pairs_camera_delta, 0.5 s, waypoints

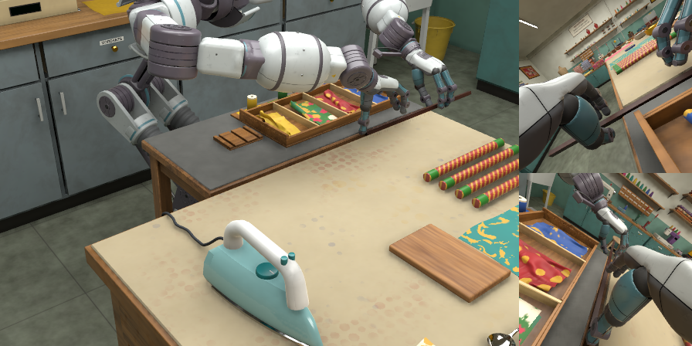R 339 -155 1786, 15 78 61, 78 -48 41, 119, tips 22 -13 152, 30 130 153, 6 130 155. L 530 -212 1930, 26 95 17, -55 0 83, 28, tips 22 -34 153, 30 -82 155, 6 -82 154. Base. Camera 808, 0 -86 -51

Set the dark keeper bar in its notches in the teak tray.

R: position x=+0 y=+0 z=+0 thumb thumb_x=+0 thumb_y=+0 thumb_z=+0 index index_x=+0 index_y=+1 index_z=+0 middle middle_x=+0 middle_y=-1 middle_z=+0 | L: position x=+0 y=+1 z=+0 grip=-9 thumb thumb_x=+0 thumb_y=-4 thumb_z=+0 index index_x=+0 index_y=+6 index_z=+0 middle middle_x=+0 middle_y=+4 middle_z=+0
